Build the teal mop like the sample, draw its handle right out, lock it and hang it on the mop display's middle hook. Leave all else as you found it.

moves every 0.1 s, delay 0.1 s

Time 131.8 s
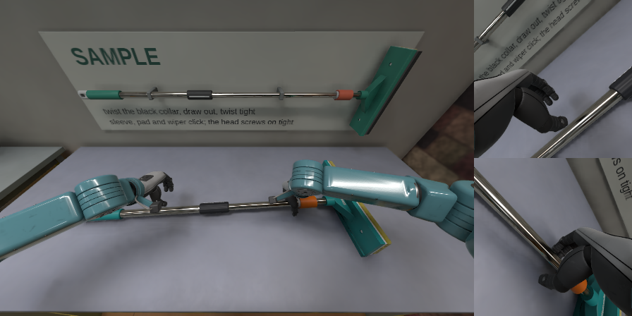C541 R547622325521595476502524597039t515521624i521573625m504577624e605562285 L448609329507599515498515401036t515479625i521428625m504427625e382576263 E500541

R499492500m500497501 L554500495504499500500e542528530
R499493500 L554500495504499500500e546526528
R499495499m500497500 L554500496504500499500
R500497499i500498500 L553500496504500499500
R500498500m501496499 L551500495504500500500
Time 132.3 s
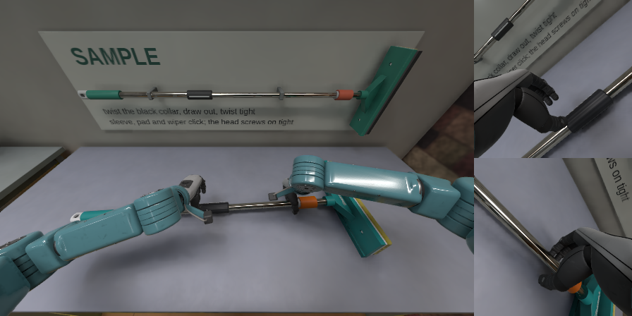C541 R547618325521595476502524597038t515521624i521574625m504574626e605560285 L476609326508597522500522402036t515479625i521428625m504427625e406589277 E500541

L544500496503500500500e542509515
Ri500498500 L531500497502500500500
Rm500496498 L517500498
Ri500497500 L507500499
hold
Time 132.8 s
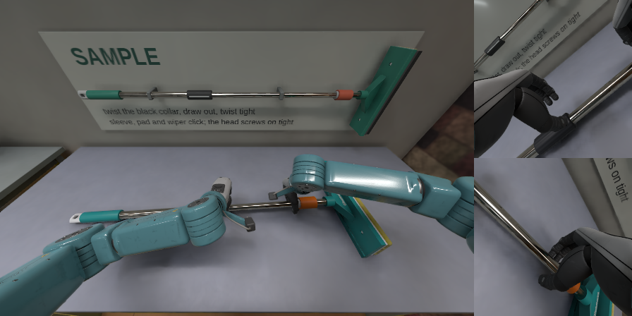C541 R547618326521595476502524597037t515521624i521573625m505573625e605560285 L493609325508596526500526403036t515479625i521428625m504427625e420592281 E500541

hold
Rt500501500i500499500m500499500 L501502499t500498500i500502500m501502500
R499500501500499500500t500504499i500497499 L503505498500499500500t500495499i500503500m501501500
R499501502500498500500t501516497i499489498m500495499 L507509498499497501500t501486497i499508498m500504499
R499501504500497500500t502522494i499485496m500493498 L509512498498496502500t500499500i500501500m499500500
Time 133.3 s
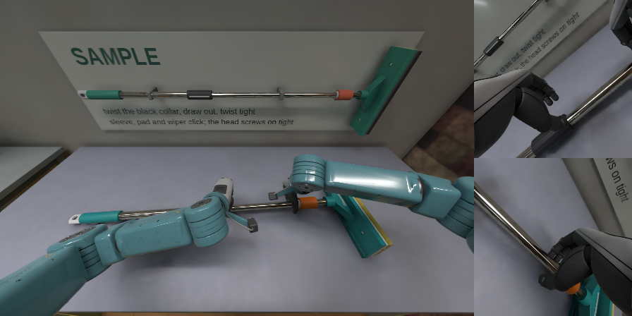C541 R547618326521595476501524597033t515524624i521571625m504572625e605560286 L494610324507596525501525403031t515476624i521430625m504429625e422593281 E500541

R500501504t503528490i499480494m500491497 L509514498498497502500t500495499i500504499m500503499
R499500503500498499500t503526488i499481492m500492497 L508515499499498501500t499505502i500498501m500501501
R499500503t503529486i499478491m500490497 L505516501499498500500t500504501
R500500503500499500500t504529487i500477492 L502515502t500501501i500500501m500501501
Rt504530486i501476491m500490498 L500512503t500499500i500499500m500501500
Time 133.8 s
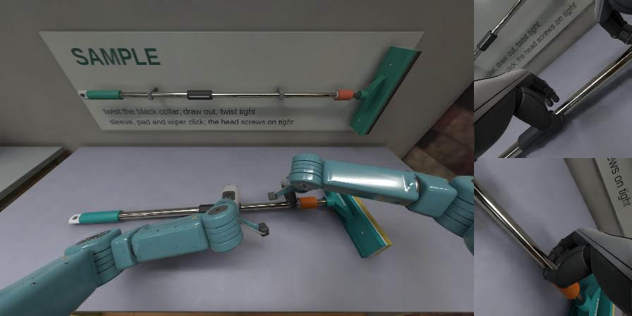C541 R546619327523594477497525597014t515535622i519564624m504564623e604560286 L498618324504597523505523403028t515474624i521432625m504431625e427596279 E500541

Rm500491498 L500508502t501489498i500506499m500504499
Rt503531485 Lt500498500i500503500m500503500
Lt500492498i500505499m500503499
L500501500t502482494i500512496m500506498
Lt503475490i499517494m500508496
